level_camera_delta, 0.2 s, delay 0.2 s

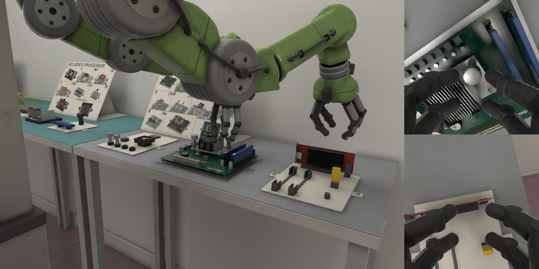R 338 172 741, 30 90 30, 71 0 -71, 30, tips 18 -23 147, 18 23 147, -18 23 147, -18 -23 147. L 69 235 907, -7 100 -3, 36 0 -93, 26, tips 19 21 147, 18 -21 147, -18 -20 146, -18 20 146. Base. Camera 1192, 0 25 97, 100 -1 0

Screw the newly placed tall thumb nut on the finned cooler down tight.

R500500500500500500501t500499500i500501500m500500500r500500500 L504497494498457501501t500500500i500500500m500500500r500500500 B500500500
